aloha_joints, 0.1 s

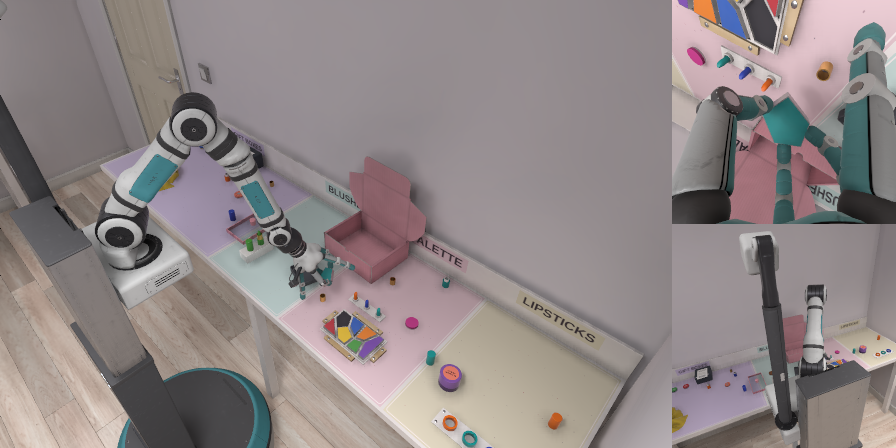R joints 33 36 127 0 -14 -89, 505 -283 126, 44 -28 -85, 55 84 1, 49, tips 0 -32 146, 98 -32 141, 19 27 147, -19 27 146, -91 -30 145. Torso joints 806. Base. Camera -178 -1058 1213, 52 55 -65, 71 -70 -2
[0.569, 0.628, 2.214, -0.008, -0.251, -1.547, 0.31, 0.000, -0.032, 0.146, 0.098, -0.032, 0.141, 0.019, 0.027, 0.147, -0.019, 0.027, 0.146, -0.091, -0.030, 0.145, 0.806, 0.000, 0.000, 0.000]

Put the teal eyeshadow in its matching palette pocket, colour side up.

[0.640, 0.708, 1.989, -0.020, 0.142, -1.552, 0.22, 0.000, -0.021, 0.142, 0.099, -0.032, 0.141, 0.013, 0.018, 0.143, -0.014, 0.020, 0.143, -0.091, -0.030, 0.145, 0.806, 0.000, 0.000, 0.000]
